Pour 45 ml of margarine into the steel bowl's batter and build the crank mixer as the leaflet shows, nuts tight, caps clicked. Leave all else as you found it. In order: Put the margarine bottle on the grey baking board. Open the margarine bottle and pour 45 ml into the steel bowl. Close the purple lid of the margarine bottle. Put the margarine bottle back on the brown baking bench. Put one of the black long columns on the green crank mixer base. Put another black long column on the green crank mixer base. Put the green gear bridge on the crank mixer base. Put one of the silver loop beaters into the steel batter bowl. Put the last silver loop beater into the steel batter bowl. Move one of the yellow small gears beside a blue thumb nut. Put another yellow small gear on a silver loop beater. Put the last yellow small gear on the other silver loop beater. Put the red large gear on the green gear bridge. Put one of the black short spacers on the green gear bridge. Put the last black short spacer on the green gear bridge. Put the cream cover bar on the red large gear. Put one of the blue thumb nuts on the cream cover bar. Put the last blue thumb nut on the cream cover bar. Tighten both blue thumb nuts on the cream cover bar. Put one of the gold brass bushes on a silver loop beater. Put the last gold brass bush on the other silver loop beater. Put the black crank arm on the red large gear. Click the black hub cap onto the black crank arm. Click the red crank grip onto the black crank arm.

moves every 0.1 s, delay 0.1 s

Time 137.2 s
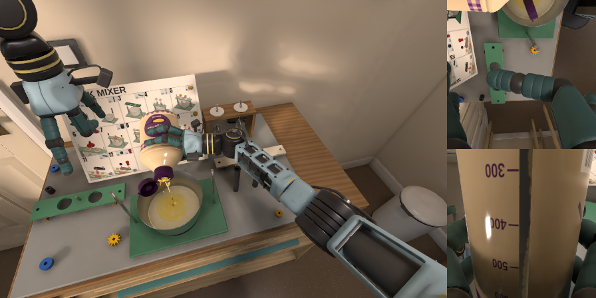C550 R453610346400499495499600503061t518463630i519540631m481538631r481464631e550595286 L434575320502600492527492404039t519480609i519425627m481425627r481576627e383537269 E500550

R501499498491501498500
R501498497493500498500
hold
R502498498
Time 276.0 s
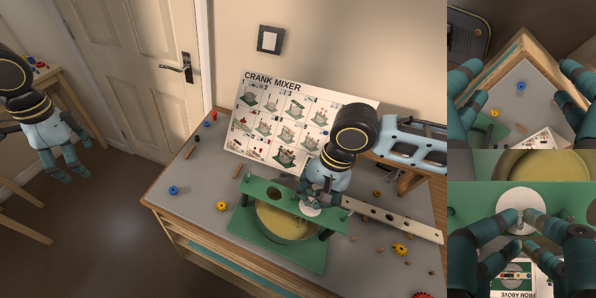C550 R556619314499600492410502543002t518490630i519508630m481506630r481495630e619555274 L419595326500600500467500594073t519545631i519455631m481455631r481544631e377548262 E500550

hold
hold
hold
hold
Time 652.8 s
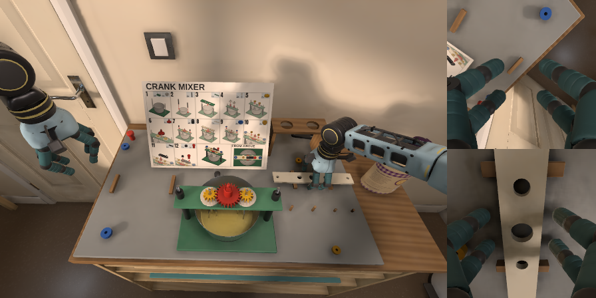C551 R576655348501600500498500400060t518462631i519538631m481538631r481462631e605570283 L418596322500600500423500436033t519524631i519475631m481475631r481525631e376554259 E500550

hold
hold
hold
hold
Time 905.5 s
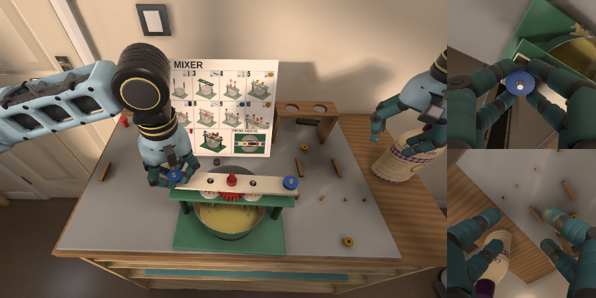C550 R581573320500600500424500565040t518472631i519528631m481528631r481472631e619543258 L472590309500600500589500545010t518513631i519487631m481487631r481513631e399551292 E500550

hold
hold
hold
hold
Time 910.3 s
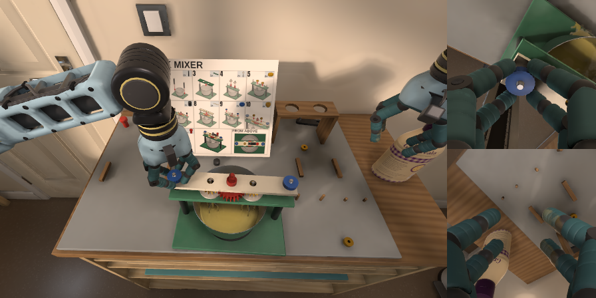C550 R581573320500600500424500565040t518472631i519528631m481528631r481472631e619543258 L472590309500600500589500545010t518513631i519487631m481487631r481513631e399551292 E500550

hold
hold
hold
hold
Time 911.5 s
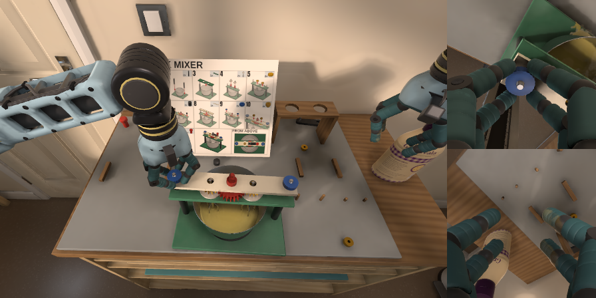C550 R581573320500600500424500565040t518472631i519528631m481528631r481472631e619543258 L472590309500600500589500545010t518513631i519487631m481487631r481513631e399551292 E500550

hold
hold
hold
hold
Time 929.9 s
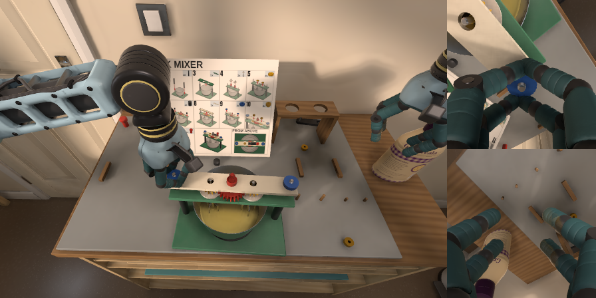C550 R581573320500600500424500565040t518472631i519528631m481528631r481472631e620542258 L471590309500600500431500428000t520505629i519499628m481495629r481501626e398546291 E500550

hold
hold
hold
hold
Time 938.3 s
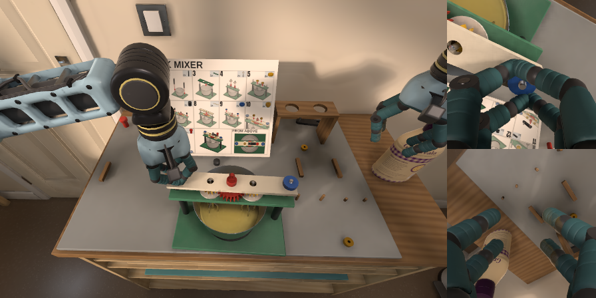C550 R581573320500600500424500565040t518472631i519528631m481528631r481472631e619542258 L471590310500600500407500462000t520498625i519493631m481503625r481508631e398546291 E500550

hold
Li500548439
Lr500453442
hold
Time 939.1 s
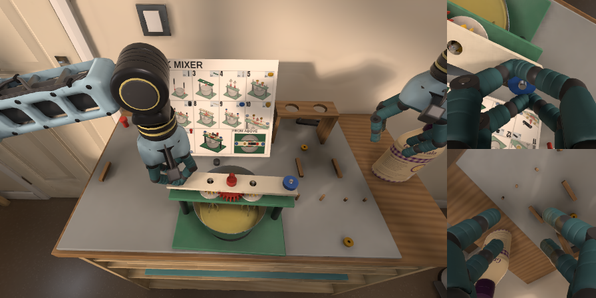C550 R581573320500600500424500565040t518472631i519528631m481528631r481472631e619542258 L471590310500600500407500462000t520498625i519494630m481503624r481508631e398546291 E500550

L499501498500503500500r500452440
L499501498500511500500
L499501498500520500500
L499501498500526500500i500549438m500536455
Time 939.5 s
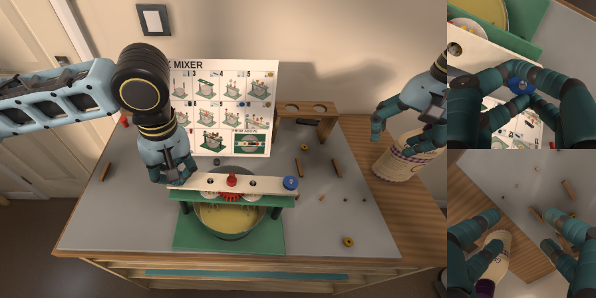C550 R581573320500600500424500565040t518472631i519528631m481528631r481472631e619542258 L471590310500600501404500473000t520497625i519492631m481503624r481509631e398546291 E500550

L498501498500528500500m500536456
L498501498500528500500
L498501498500526500500i500550437
L499501498500517500500t498473476
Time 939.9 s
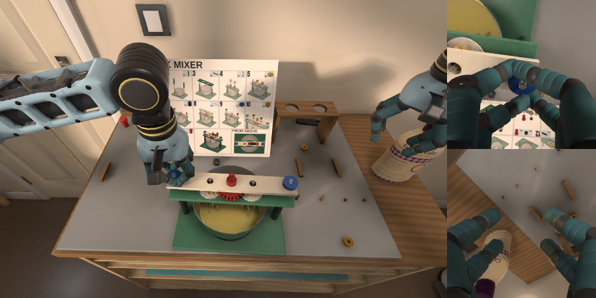C550 R581573320500600500424500565040t518472631i519528631m481528631r481472631e619542258 L471589310500600500400500506000t520496624i519490631m481504624r481510631e398547291 E500550

L499501498500509501500t499508507i500506500m500492507r500495500
hold
hold
L499503498t498497499i500529484m500509495r500471485
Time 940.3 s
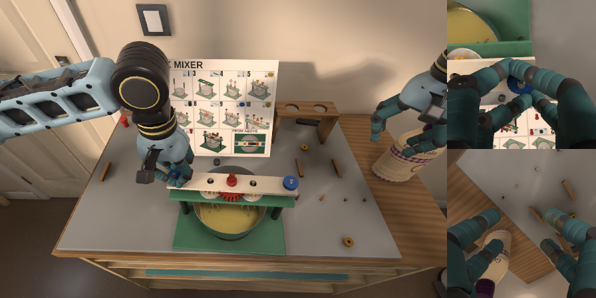C550 R581573320500600500424500565040t518472631i519528631m481528631r481472631e620542258 L471589310500600500401500513000t520495626i519487634m481505626r481514634e398547291 E500550

Lt498482486i500550458m500529473r500450459
Lt498472471i500555429m500538448r500445430
Lt498472472i500554431r500446431
Lm500538449
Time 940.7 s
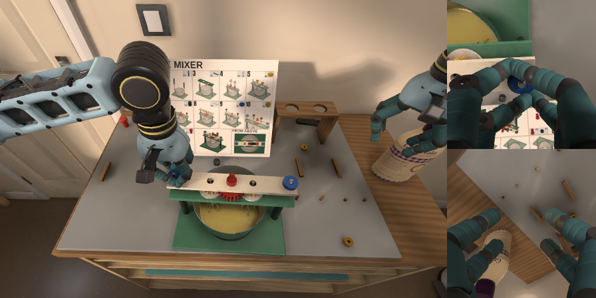C550 R581573320500600500424500565040t518472631i519528631m481528631r481472631e619542258 L471589310500600500401499513000t520495625i519489633m481506625r481512633e398547291 E500550

Lt498472473
hold
hold
hold
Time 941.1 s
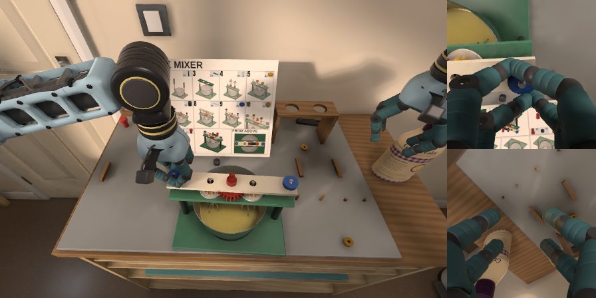C550 R581573320500600500424500565040t518472631i519528631m481528631r481472631e619542258 L471589310500600500401499514000t520495625i519489633m481506625r481512633e398547291 E500550

hold
hold
hold
hold
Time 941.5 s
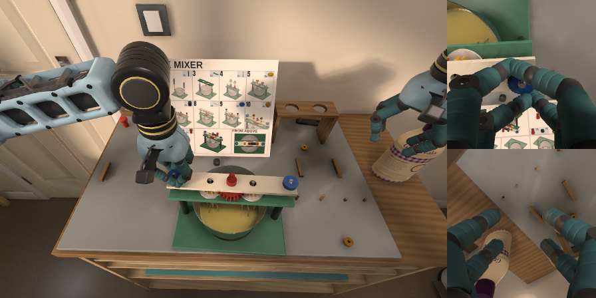C550 R581573320500600500424500565040t518472631i519528631m481528631r481472631e619542258 L471589310500600500401499514000t520495625i519489633m481506625r481512633e398547291 E500550

hold
hold
hold
hold
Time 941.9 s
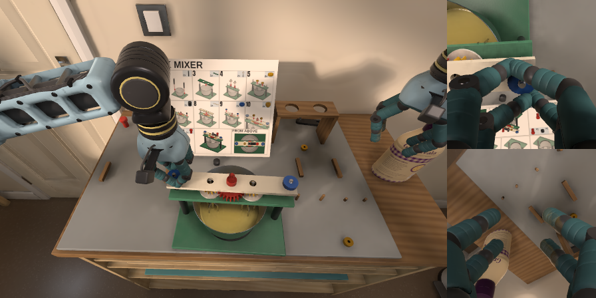C550 R581573320500600500424500565040t518472631i519528631m481528631r481472631e619542258 L471589310500600500401499514000t520495625i519489633m481506625r481512633e398547291 E500550

hold
hold
hold
hold
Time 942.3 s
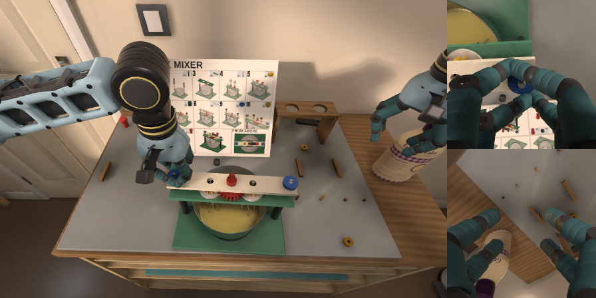C550 R581573320500600500424500565040t518472631i519528631m481528631r481472631e619542258 L471589310500600500401499514000t520495625i519489633m481506625r481512633e398547291 E500550

L499500499
hold
hold
hold
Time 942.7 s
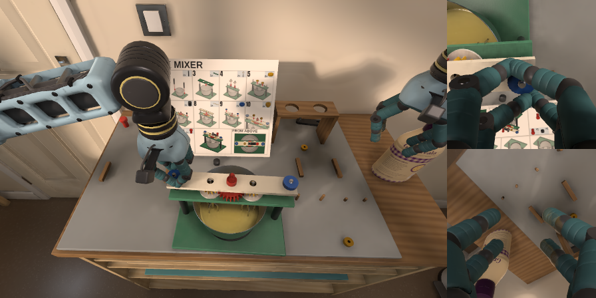C550 R581573320500600500424500565040t518472631i519528631m481528631r481472631e619542258 L471589310499600500401499514000t520495625i519489633m481506625r481512633e398547291 E500550

Lt498474476i500553437m500536454r500447437
Lt499490491i500541465m500522479r500459465
Lt499518503i500509492m500488501r500491492
Lt499532505i500483498m500467505r500516498
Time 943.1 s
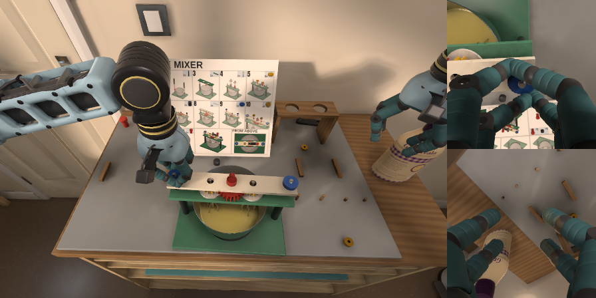C550 R581573320500600500424500565040t518472631i519528631m481528631r481472631e619542258 L471589310499600500401499513000t520496625i519490633m481506625r481512633e398547291 E500550

Lt499533507i500481500m500466506r500517499
Lt499533507i500482501m500466507r500515501
Lt499510501i500491500m500484502
Lt499500500i500497500m500495501
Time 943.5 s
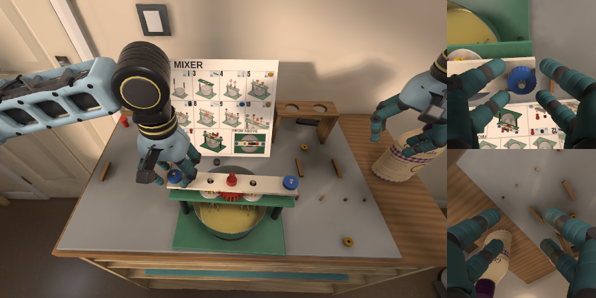C550 R581573320500600500424500565040t518472631i519528631m481528631r481472631e619542258 L471589310499600500401499513042t519531631i519473632m481473631r481527631e398547291 E500550

Lm500501500r500501500
L499499498t500497500i500501500
L499499500
L500499505t500498500m500502500r500499499
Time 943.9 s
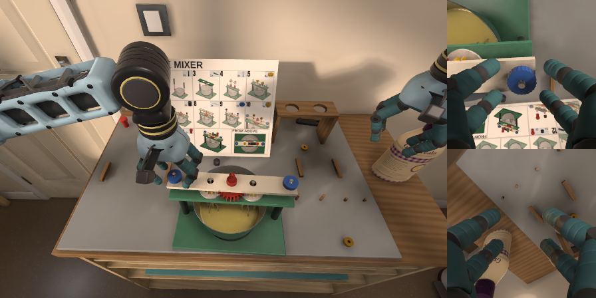C550 R581573320500600500424500565040t518472631i519528631m481528631r481472631e619542258 L471589310499600500401499513040t519528631i519472631m481472631r481528632e398547291 E500550

L501500509m500501500
L501500511
L501501510
L500502506
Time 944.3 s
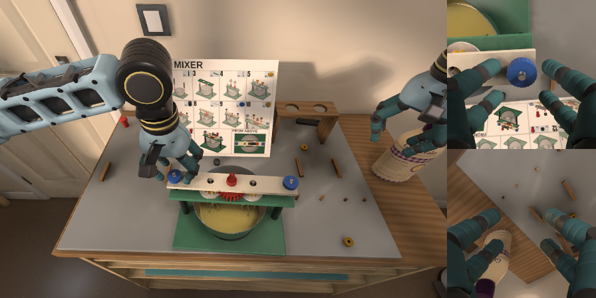C550 R581573320500600500424500565040t518472631i519528631m481528631r481472631e619542258 L472589313499600500401499513038t518527631i519472631m481473631r481527631e400547292 E500550

L499503502
hold
L499501499
hold
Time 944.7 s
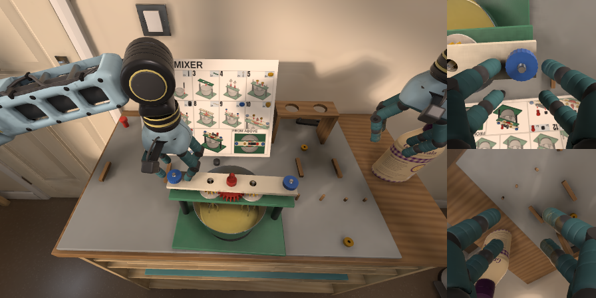C550 R581573320500600500424500565040t518472631i519528631m481528631r481472631e619542258 L472590314499600500401499513038t518527631i519472631m481473631r481527631e400547292 E500550

hold
hold
hold
L499501499
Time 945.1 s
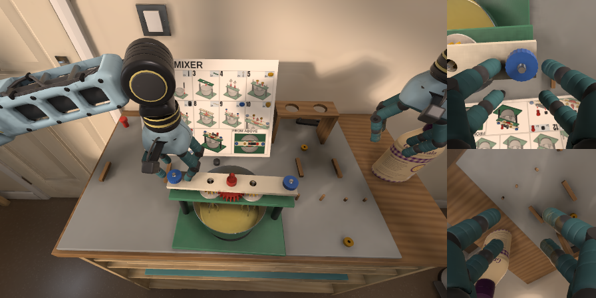C550 R581573320500600500424500565040t518472631i519528631m481528631r481472631e619542258 L472590314499600500401499513038t518527631i519472631m481473631r481527631e400548292 E500550

hold
L499501499
hold
hold
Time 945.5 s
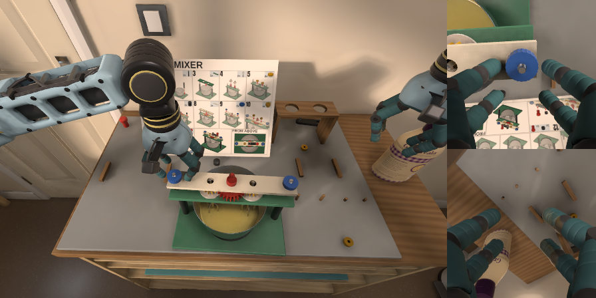C550 R581573320500600500424500565040t518472631i519528631m481528631r481472631e619542258 L472590314500600500401500513038t518527631i519473631m481473631r481527631e400548292 E500550

hold
hold
hold
Li500501499
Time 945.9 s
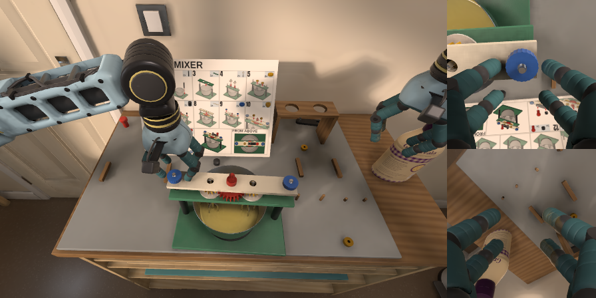C550 R581573320500600500424500565040t518472631i519528631m481528631r481472631e619542258 L472590315500600500401500513038t518527631i519473631m481473631r481527631e400548292 E500550

hold
hold
Li500501500
hold
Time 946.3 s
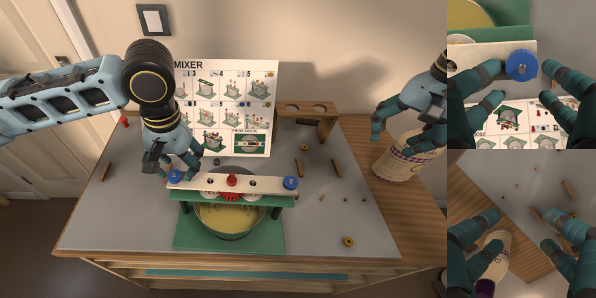C550 R581573320500600500424500565040t518472631i519528631m481528631r481472631e619542258 L472591315500600500401500513038t518527631i519473630m481473631r481527631e400548292 E500550

hold
Li500501501
hold
hold
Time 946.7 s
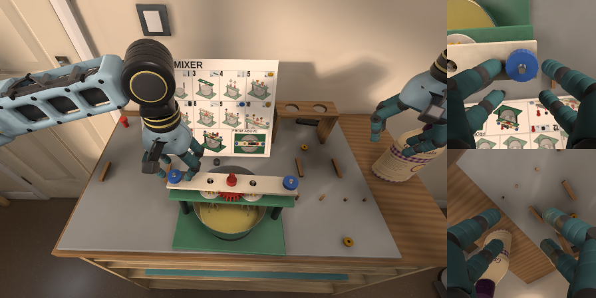C550 R581573320500600500424500565040t518472631i519528631m481528631r481472631e619542258 L472590314500600500401500513038t518527631i519473631m481473631r481527631e400548292 E500550

hold
hold
hold
hold
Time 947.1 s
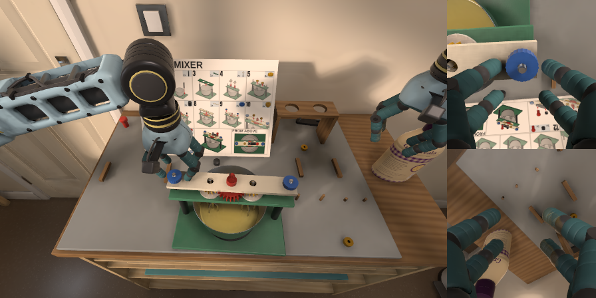C550 R581573320500600500424500565040t518472631i519528631m481528631r481472631e619542258 L472590315500600500401500513038t518527631i519473631m481473631r481527631e400548292 E500550

hold
hold
hold
hold
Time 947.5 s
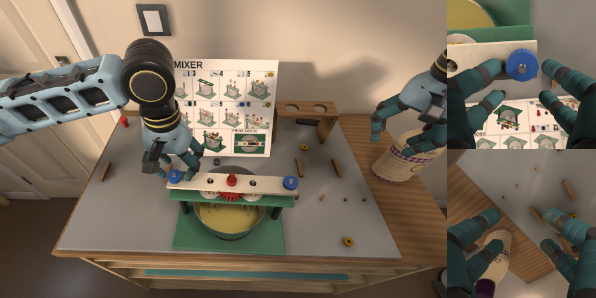C550 R581573320500600500424500565040t518472631i519528631m481528631r481472631e619542258 L472590315500600500401500513038t518527631i519473631m481473631r481527631e400548292 E500550

hold
hold
hold
hold
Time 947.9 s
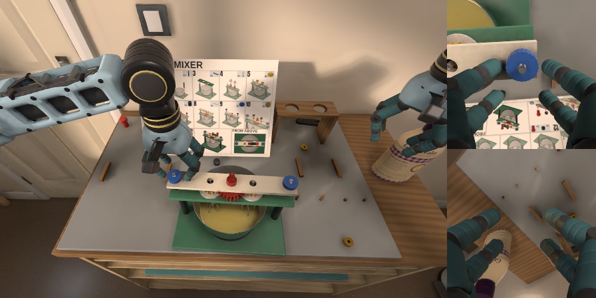C550 R581573320500600500424500565040t518472631i519528631m481528631r481472631e619542258 L472590315500600500401500513038t518527631i519473631m481473631r481527631e400548292 E500550

hold
hold
hold
hold
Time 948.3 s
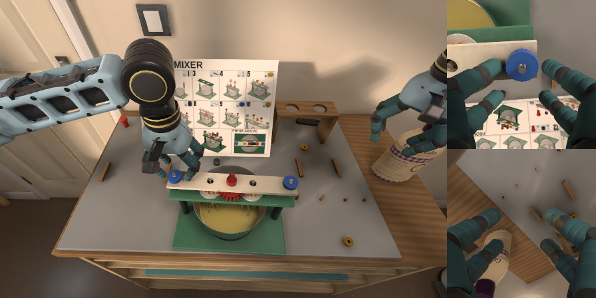C550 R581573320500600500424500565040t518472631i519528631m481528631r481472631e619542258 L472590315500600500401500513038t518527631i519473631m481473631r481527631e400548292 E500550

hold
Li500500501
hold
hold
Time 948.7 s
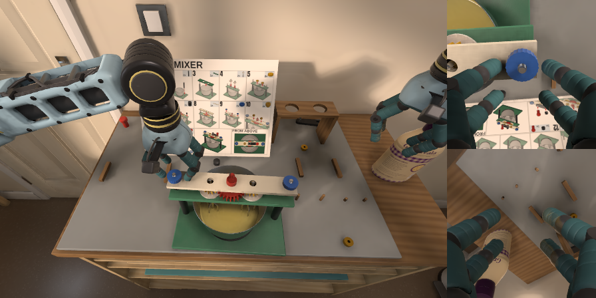C550 R581573320500600500424500565040t518472631i519528631m481528631r481472631e619542258 L472590315500600500401500513038t518527631i519473631m481473631r481527631e400548292 E500550

Li500499500
hold
hold
hold
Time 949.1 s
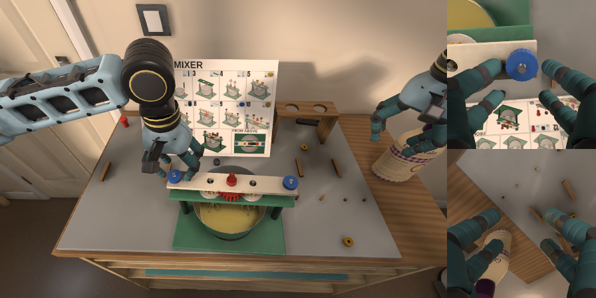C550 R581573320500600500424500565040t518472631i519528631m481528631r481472631e619542258 L472590315500600500401500513038t518527631i519473631m481473631r481527631e400548292 E500550

hold
hold
hold
hold
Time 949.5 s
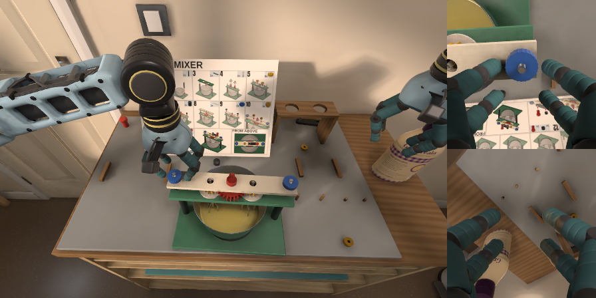C550 R581573320500600500424500565040t518472631i519528631m481528631r481472631e619542258 L472590315500600500401500513038t518527631i519473631m481473631r481527631e400548292 E500550

hold
hold
hold
hold
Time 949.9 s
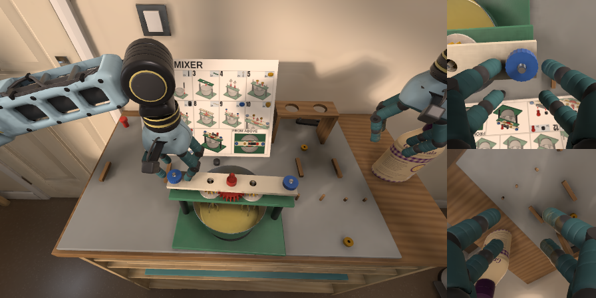C550 R581573320500600500424500565040t518472631i519528631m481528631r481472631e619542258 L472590315500600500401500513038t518527631i519473631m481473631r481527631e400548292 E500550

hold
hold
hold
hold
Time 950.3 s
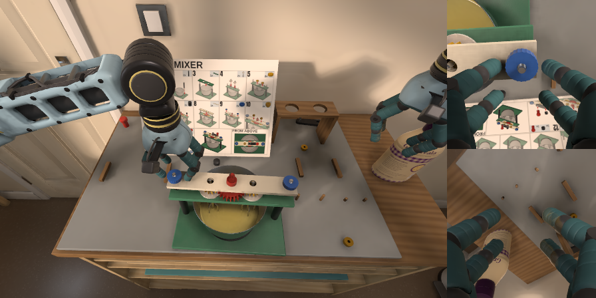C550 R581573320500600500424500565040t518472631i519528631m481528631r481472631e619542258 L472590315500600500401500513038t518527631i519473631m481473631r481527631e400548292 E500550

hold
Li500500499
hold
hold
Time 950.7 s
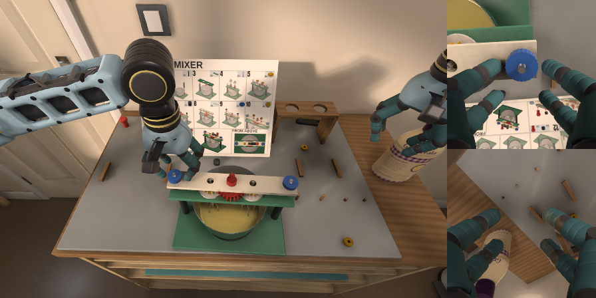C550 R581573320500600500424500565040t518472631i519528631m481528631r481472631e619542258 L472590315500600500401500513038t518527631i519473631m481473631r481527631e400548292 E500550

hold
hold
Li500500501
hold
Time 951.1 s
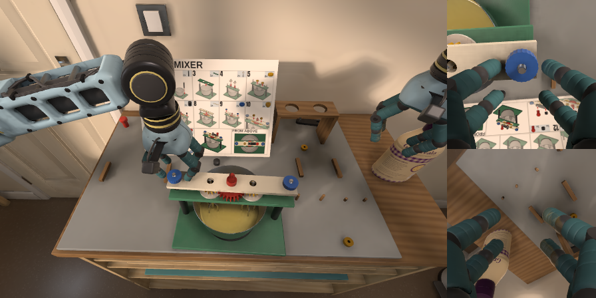C550 R581573320500600500424500565040t518472631i519528631m481528631r481472631e619542258 L472591314500600500401499513038t518527631i519473630m481473631r481527631e400548292 E500550

hold
hold
Li500501500
L499500498t500489500i500512500m500511500r500489500
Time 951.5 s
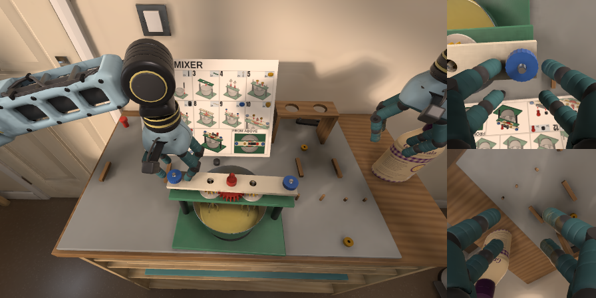C550 R581573320500600500424500565040t518472631i519528631m481528631r481472631e619542258 L472590314500600500401500513038t518527631i519473631m481473631r481527631e400548292 E500550

L499499498
L499498498t500489500i500512500m500511500r500489500
L499499498t500493497i500511496m500510496r500490496
Lt500476488i500536480m500531482r500469482
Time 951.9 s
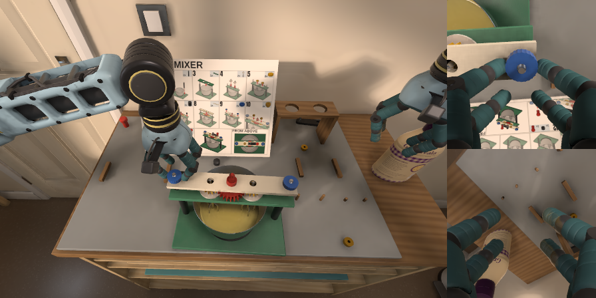C550 R581573320500600500424500565040t518472631i519528631m481528631r481472631e619542258 L472590314500600500401500513025t518520632i519479632m481483631r481516631e400548292 E500550

Lt500463475i500551457m500544461r500456461
Lt500461472i500552450m500539461r500461461
Lt501459472i500553449m500538463r500462463
Lt501461473r500463463
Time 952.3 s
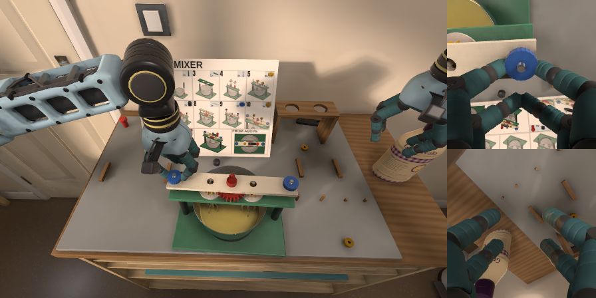C550 R581573320500600500424500565040t518472631i519528631m481528631r481472631e620542257 L472590314500600500401500513020t518517629i519481630m481495625r481504625e399548292 E500550

L500498495500500500500
hold
hold
hold
